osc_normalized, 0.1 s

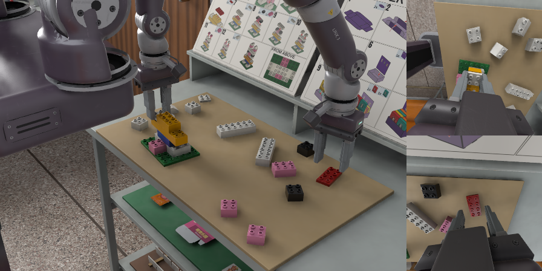R 552 -267 55, 0 0 -100, 23 -97 0, 48. L 356 106 90, 1 0 -100, 99 -13 1, 31. Base. Camera -222 -811 639, 53 68 -50, 79 -62 -1

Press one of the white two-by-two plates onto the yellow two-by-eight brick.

[0.000, 0.000, 0.000, 0.000, 0.000, 0.000, -0.03, 0.003, 0.001, -0.009, 0.000, 0.000, 0.000, 1.00, 0.000, 0.000, 0.000]
